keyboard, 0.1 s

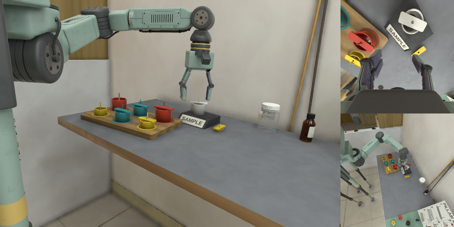R 97 157 795, -1 100 0, 99 1 15, 76. Base. Camera 273, 2 27 96, 100 -6 0

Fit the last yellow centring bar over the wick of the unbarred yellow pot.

> d10 f2 s1 q4
